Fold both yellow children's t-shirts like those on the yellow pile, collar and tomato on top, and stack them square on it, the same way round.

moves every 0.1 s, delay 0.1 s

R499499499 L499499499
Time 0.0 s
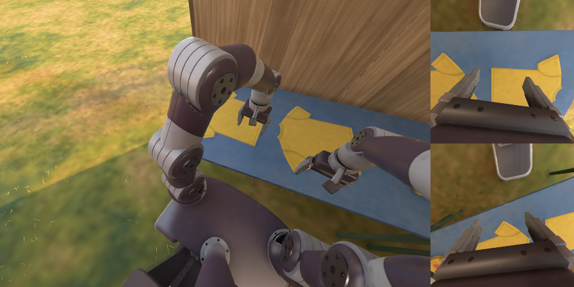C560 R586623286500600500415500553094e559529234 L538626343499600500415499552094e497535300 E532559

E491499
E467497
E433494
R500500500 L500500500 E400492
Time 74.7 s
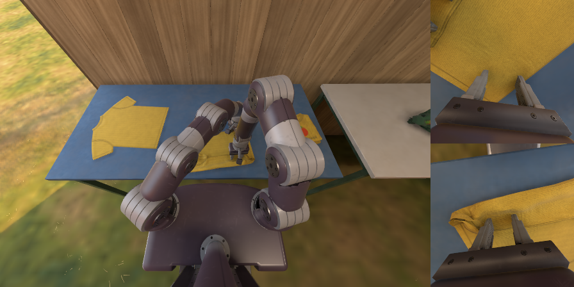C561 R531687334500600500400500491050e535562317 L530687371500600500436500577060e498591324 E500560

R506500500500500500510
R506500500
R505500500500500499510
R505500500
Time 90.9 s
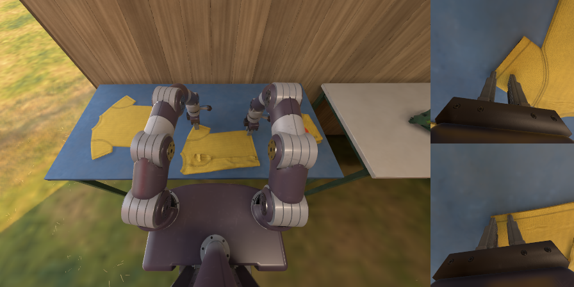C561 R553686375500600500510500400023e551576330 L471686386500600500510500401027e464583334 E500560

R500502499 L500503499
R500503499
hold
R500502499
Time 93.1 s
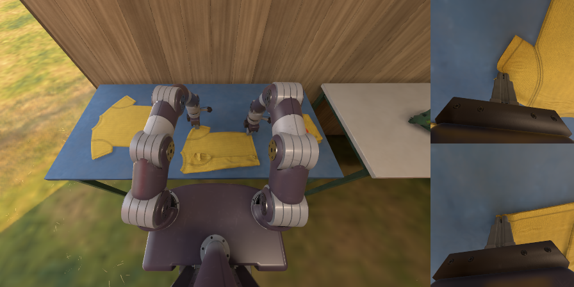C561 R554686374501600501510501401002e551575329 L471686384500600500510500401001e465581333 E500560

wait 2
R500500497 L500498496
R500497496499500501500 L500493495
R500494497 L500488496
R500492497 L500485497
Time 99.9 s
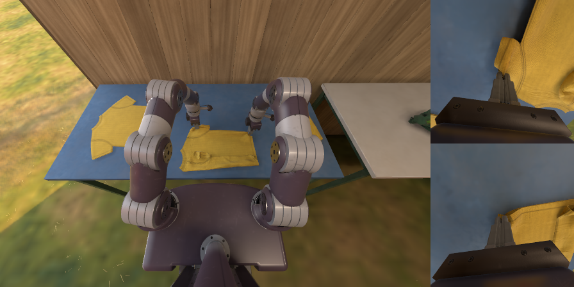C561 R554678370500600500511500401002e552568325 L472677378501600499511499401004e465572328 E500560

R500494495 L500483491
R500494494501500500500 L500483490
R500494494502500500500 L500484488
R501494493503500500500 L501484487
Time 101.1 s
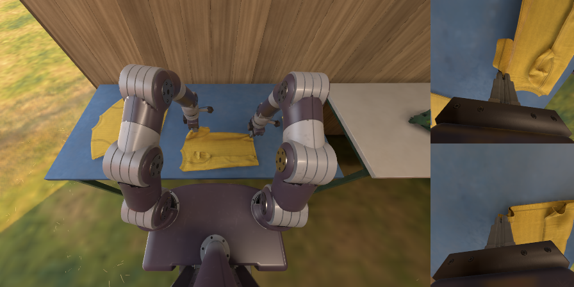C561 R555674362499599516511516402002e553558316 L474661358500600507511507401004e465551311 E500560

R500501492505500501500 L501498478503500500500
R500500492505500501500 L501501479503500500500
R500501491505500500500 L501502480503500500500
R501502492505500500500 L501504480503500500500
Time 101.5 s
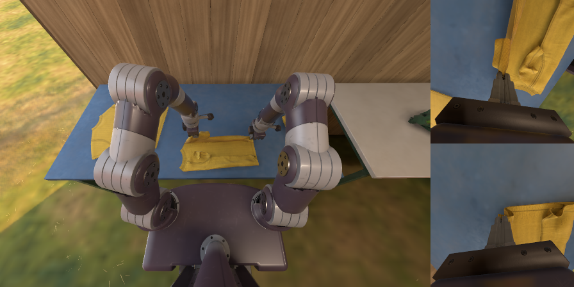C561 R555674359498597522511522403002e553557313 L474661350500599511511511401004e465547305 E500560

R501503493505500500500 L501505481503500500500
R501503493504500500500 L501507482503500501500
R500504493504500500500 L501509483503500501500
R500504494505500501500 L501510484503500500500
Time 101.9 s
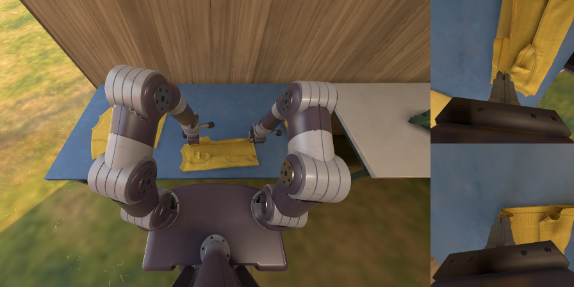C561 R555676356498596528511529405002e553560307 L475665343499599516510516402004e467547301 E500560

R500504494505500501500 L501510485503500500500
R500504494505500500500 L501511487503500500500
R500505495504500500500 L501512489503500500500
R500505496504500500500 L500512489503500500500
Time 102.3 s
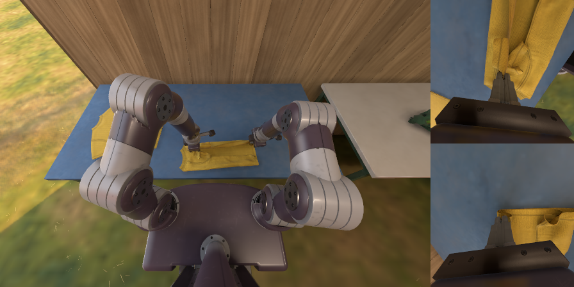C561 R555678354497593536510536407002e553565297 L476671337498598520510520403004e467551298 E500560

R500505496504500500500 L500511491
R500505496504500500500 L500511493502500500500
R499505497504500501500e500509491 L500511494503500500500e499508494
R499504498503500501500 L500511495503500500500
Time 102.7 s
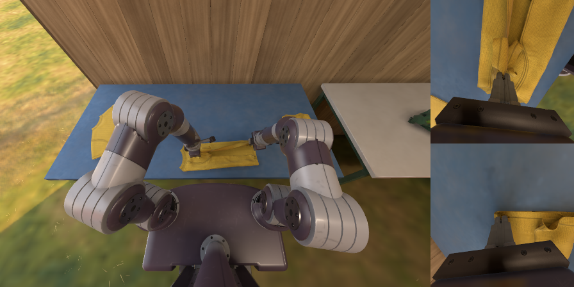C561 R555681353496591541510541409002e553571292 L476675335498597523510523403004e467556295 E500560

R501503499 L501511496
R500503500 L500510497501499500500
R500502500 L499508498
R500502499 L499507499501500500500
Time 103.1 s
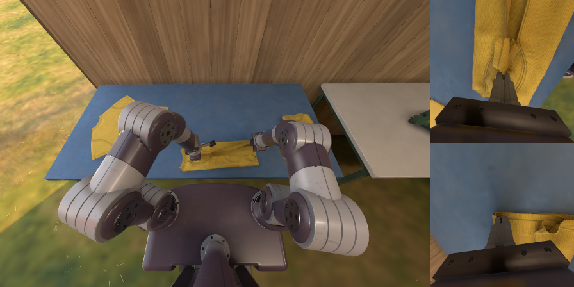C561 R555682353496591541510542410002e553572291 L476680333498597525511525404004e467561293 E500560

hold
L500500500
hold
hold
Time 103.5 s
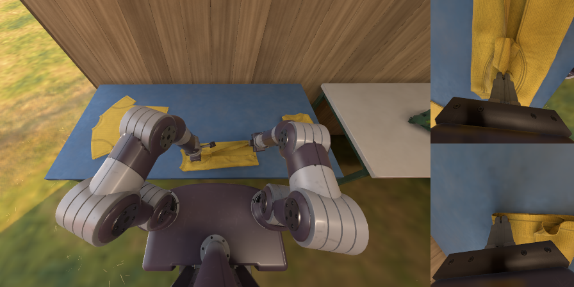C561 R555683353496591541510542410002e553573291 L476681333498597525510525404004e467562292 E500560

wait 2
R500498497497500499516 L500498497498500500514
R500497494495500499500 L500498495496500500500
R499498496496500499500 L500499497496500500500
R499498498498501500505
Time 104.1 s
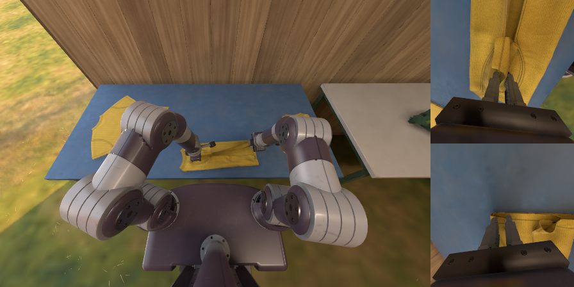C561 R555682352497593537510537408018e553569295 L476681332498598521510521403018e468560296 E500560

R500490496495502500500 L499498498
R500480493492503500500 L499497498
R499479493491506501503 L500497499499500500500
R499484494492509502500e501483519 L500496499e500497502
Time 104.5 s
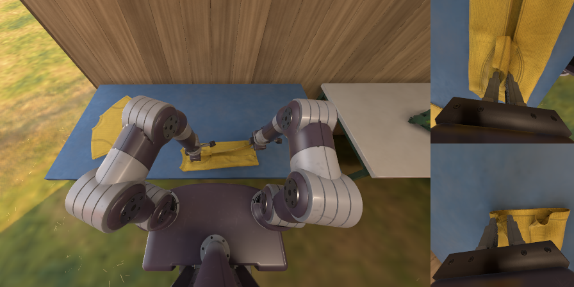C561 R555677350498596530507530405026e553557305 L476680332498598520510520403018e468559297 E500560

R500489495493511502500e500492503 L500495500499500500503e499496500
R500489495495513501500e499496497 L500495499499500499500e500495503
R500491496496513501504 L499495498
R499494497497511502500 L499496498499500500500
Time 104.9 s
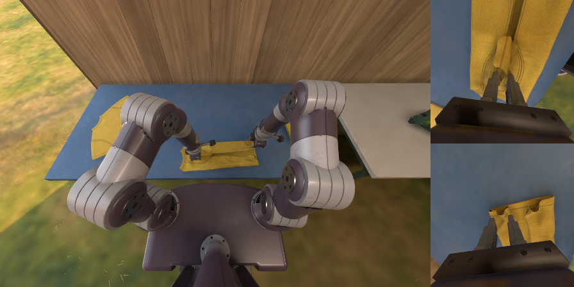C561 R555673349499598521490521403030e552555305 L476679332499598518511518402021e468558297 E500560

R499496498497510502500 L500496499498500500500
R498495498497510501500 L500496500
R498495497497511501500 L500495499499500500500
R498496496497512502503e499499499 L500494498498500500503e501495503
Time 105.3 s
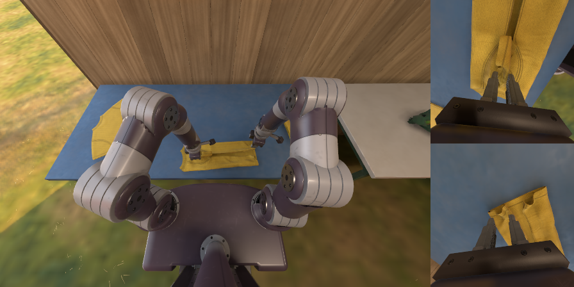C561 R555671348500599516472516405030e552553305 L476677332499599516510516402021e469555299 E500560

R498496496496513502500 L500494498498500500500
R498497497496514502500 L500494499498500500500
R498498498497514502500 L499494499498500500500
R498499497497513502503 L499494499498500500500
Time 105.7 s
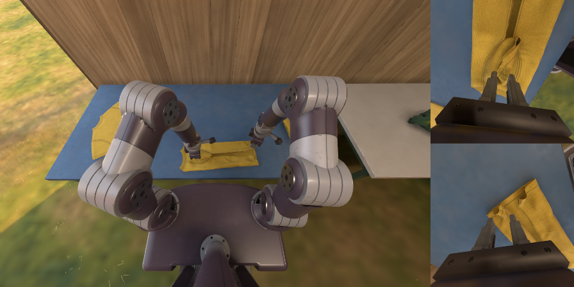C561 R554670347500599511455510411033e552553305 L476675331499599513510513401024e469552302 E500560

R498499497498513501500 L500495499498500500500
R498499497499514501500 L500495499498500500505
R498499497499514501500 L500494499498500500500
R498499497499514500500 L500494499498500500504
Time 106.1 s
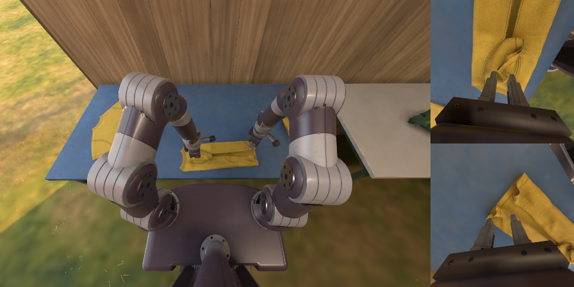C561 R553670346500600509438507422036e551553305 L476673331499599510510510401029e469550303 E500560

R498499497499514500500 L500495500498500500500
R498499497499514501503 L500495501498500500504
R498500497499513501500 L500495501498500500500
R498500497498513501500 L501495501498500499503
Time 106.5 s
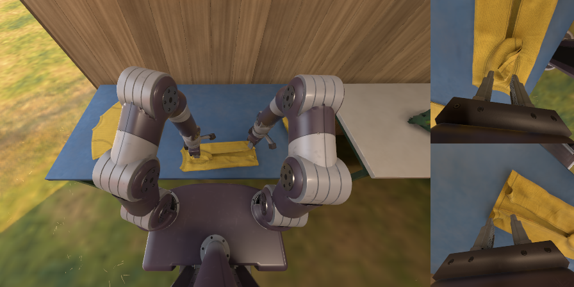C561 R553670345501600507422505437039e550553305 L476670332499600507510507401037e469548304 E500560

R498500497498514500500 L501495500498500499500
R498500497499514500500 L501495501498500500503
R498501496499514501500 L501496501498500500500
R498501496499514501500 L502496502499500500503
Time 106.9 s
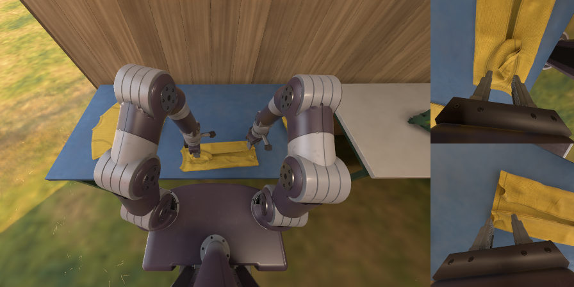C561 R552670344501600505411503454039e550553306 L477669332500600504510504401043e469548304 E500560

R498501497499514500500 L501496502499500500500
R497501497499513500503 L501497502499500500500
R497502497499514501500 L501497501498500500500
R498502496499514501500 L501497501498500500504
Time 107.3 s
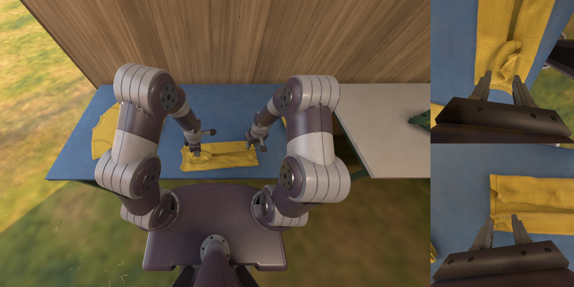C561 R551671343501600503403502474042e549554307 L477667333500600502510502401046e469547304 E500560

R498502496499514501500
R498501497499511501500 L500498501
L500498500
hold
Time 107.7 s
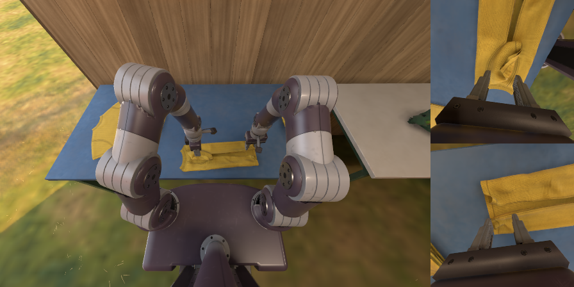C561 R550672342500600501400500492042e549554307 L478667334500600500510500401050e469547304 E500560

hold
R500504501
R500508502
R500511503
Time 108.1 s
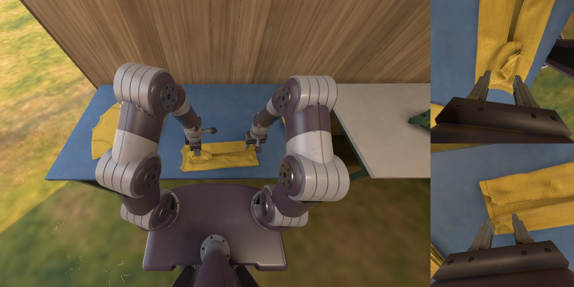C561 R550674342500600501400500492042e549556309 L478667334500600500510500401050e469547304 E500560

R500512504
R500513505500501500500
R500514505
R500514504
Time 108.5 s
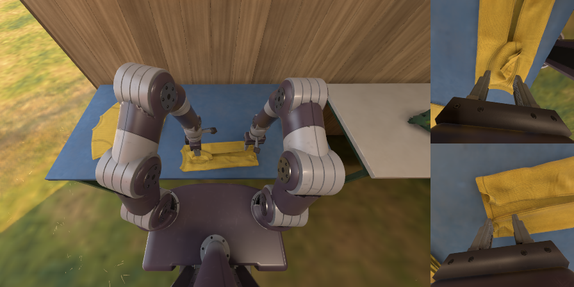C561 R550680345500600500400500493042e550561313 L478667334500600500510500401050e469547304 E500560

R500513504
R500511504500500500500
R500508503
R500504501
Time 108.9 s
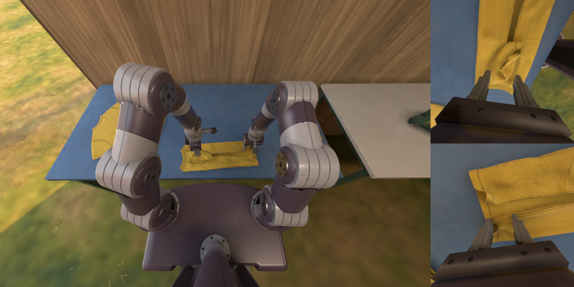C561 R550685346500600500400500493042e550565317 L478667334500600500510500401050e469547304 E500560

hold
hold
hold
R500500499
R500501499
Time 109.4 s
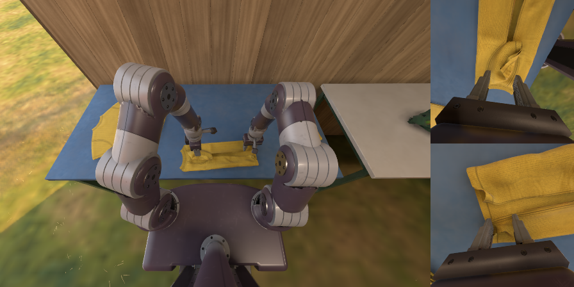C561 R550686347500600500400500493042e550565317 L478667334500600500510500401050e469547304 E500560

R500502499
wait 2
R499501499
R500502499
hold
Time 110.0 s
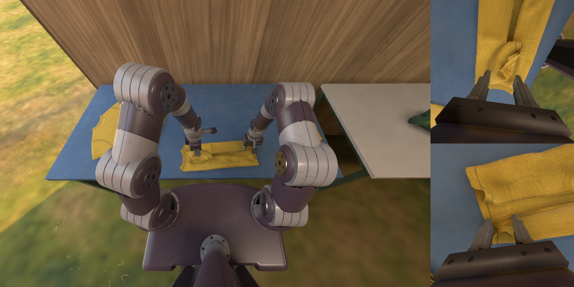C561 R551686347500600500400500493042e550566318 L478667334500600500510500401050e469547304 E500560

hold
R499501499500500500492
R498502499
R498502499499500500490
R497501498
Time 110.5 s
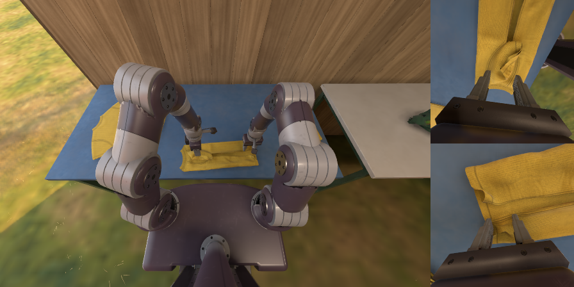C561 R550686347501600500400501493042e549566318 L478667334500600500510500401050e469547305 E500560

R496502498
R496502498500500500490
R496501498500500500490
R496501498500500501494
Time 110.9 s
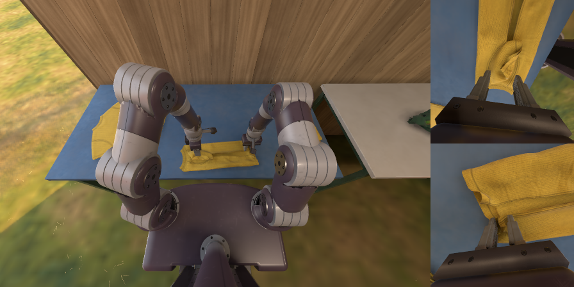C561 R549686347501600500400501493023e548566317 L478667334500600500510500401050e469547304 E500560

R497502498500500501490
R497502498
R497502498499500500496
R496502499
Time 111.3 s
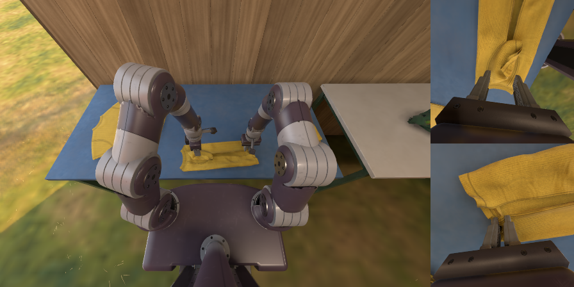C561 R548686347501600500400501493010e548566318 L478667334500600500510500401050e469547305 E500560

R496501499500499500496
R497502498
R497502498
R496501498
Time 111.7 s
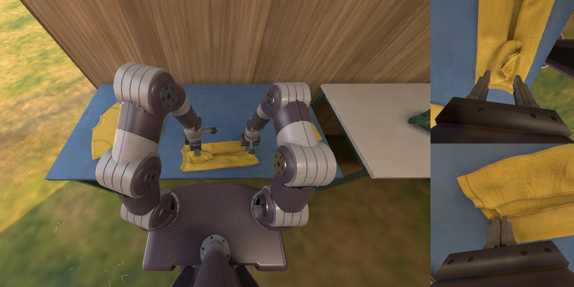C561 R547686347501600501400501492006e547566317 L478667334500600500510500401050e469547304 E500560

R496502498
R497502498499500501490
hold
hold
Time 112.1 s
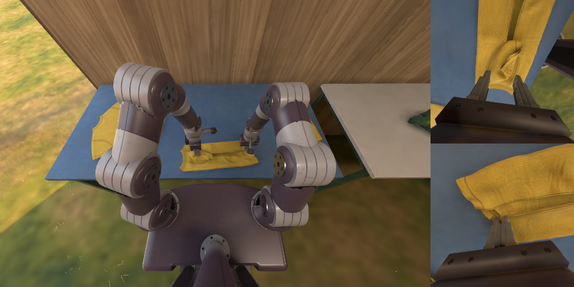C561 R546686347500600500400500492005e546566317 L478667334500600500510500401050e469547304 E500560

R500501499
hold
hold
R499495498500501500500 L493497499500500500503
R498488498 L486495498500500500505
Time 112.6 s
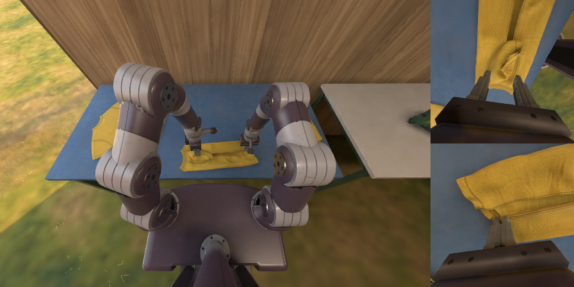C561 R546686347500600500400500492005e547565317 L477667334500600500510500401050e468547304 E500560

R497484499 L481493497
R497481499 L478492496500500500504
R496479499 L475492497
R495478500 L474491497500500500504
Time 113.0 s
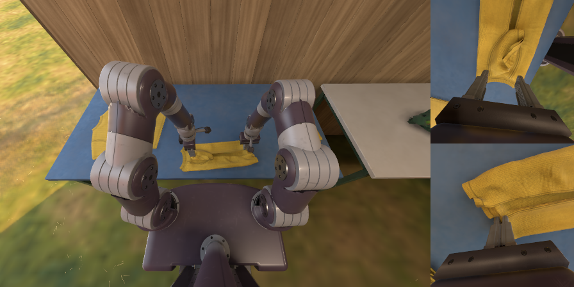C561 R545679346500600500400500493004e546559313 L469664333500600500510500401059e462544302 E500560

R493478499 L472491497
R491477498 L470492498500500500504
R489476499 L468493497
R488476498 L467493497500500501504
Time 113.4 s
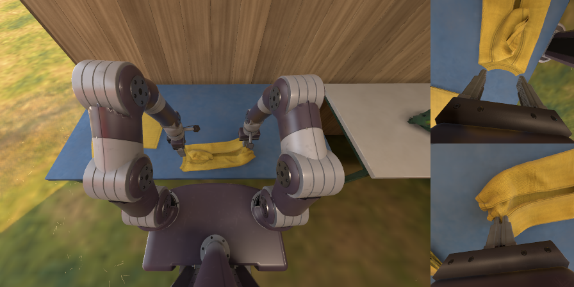C561 R541668346500600500400500493004e544553307 L455660332501600500511500401067e454542299 E500560

R485476498 L466494498
R483476498 L466495498500500501504
R481478498 L466495498
R479479498 L466496499500500501504
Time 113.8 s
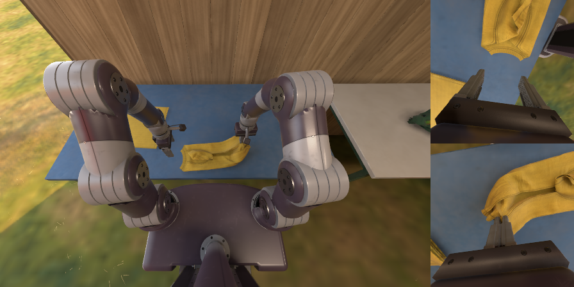C561 R535659346501600500400501493004e541548301 L442658331501600500510500401075e447541296 E500560

R476480498 L466496499
R474481498 L466496499500500501503
R473484497500500500500 L467497499
R472486498500500499500 L469498499499500501504
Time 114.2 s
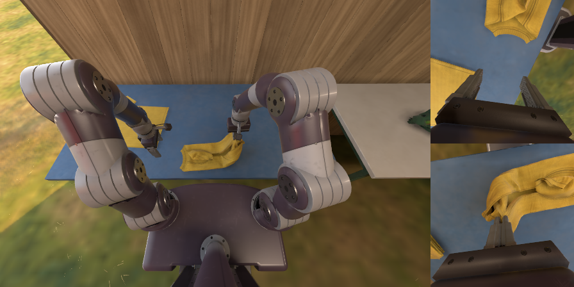C561 R524651345501600500400501493004e537545297 L428657331501600500510500401082e440541296 E500560

R470488497500500498500 L470498500
R469491497500500497500 L472498500
R469493497500500497500 L474498500
R469496497500500498500 L476499500500500501504
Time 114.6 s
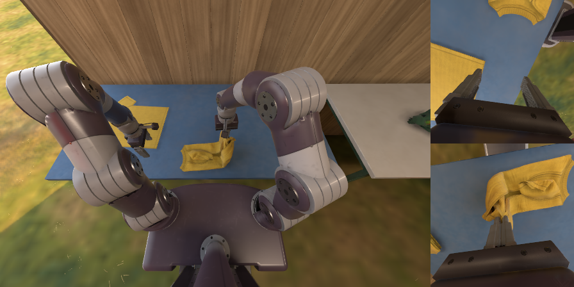C561 R511646344505600500400505493004e531545296 L415656331501600499510499401086e434543296 E500560

R470499497500500498500 L480499500
R472501497500500498500 L484499500
R473503497501500498500 L491499499
R474505497501500498500
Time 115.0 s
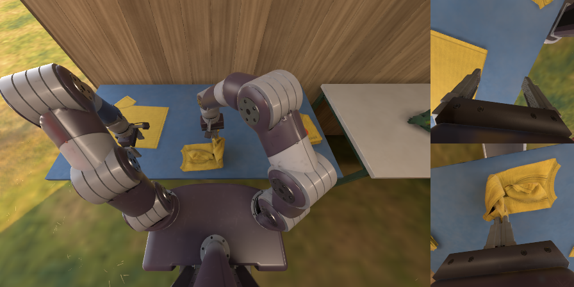C561 R497646343509600500401509493004e523548297 L407656332501600499510499401090e431544297 E500560

R476507497500500497500
R477509498500500498500
R478510498500500498500
R480511498501500498500
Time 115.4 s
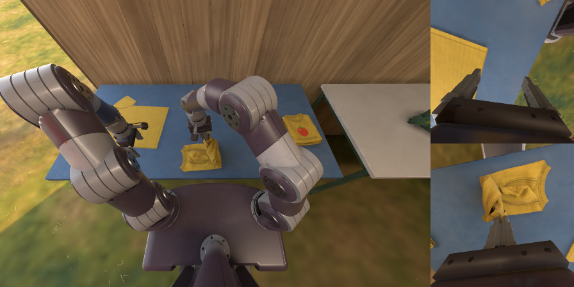C561 R486650342514599501401514493004e515553300 L407656331501600499510499401090e431544297 E500560

R482512498501500498500
R484512498500500498500
R485512498500500498500
R487513498
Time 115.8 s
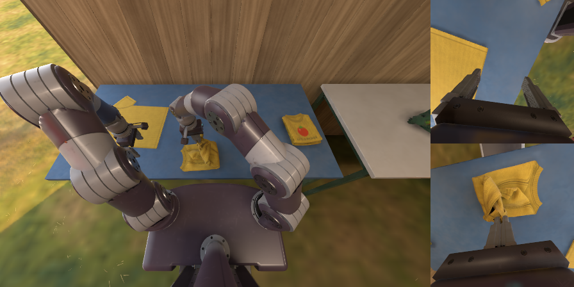C561 R478655342518598501402518493004e507560302 L407656331500600499510499401090e431544297 E500560

R489512498501500499500e486509504 Le500501500
R490511498501500499500e487508504
R492511498500500498500e488508504 Le499501501
R494510499
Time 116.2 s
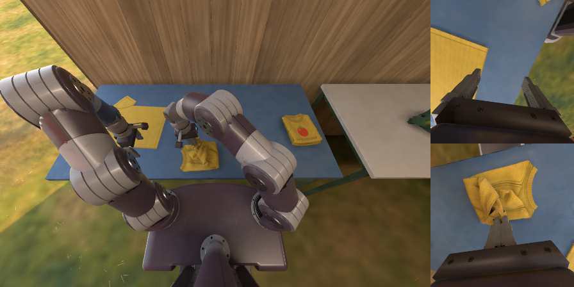C561 R473661341520598501402520493004e502564304 L407657331500600499510499401090e431545296 E500560

R497506499
hold
hold
hold
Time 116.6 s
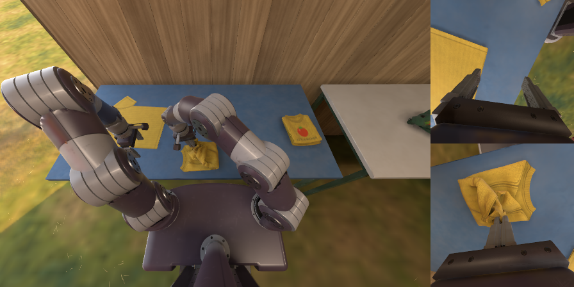C561 R472664341521598501402521493004e501566304 L407657331501600499510499401090e431545296 E500560

hold
L500499500
R501498499
R502498499
hold
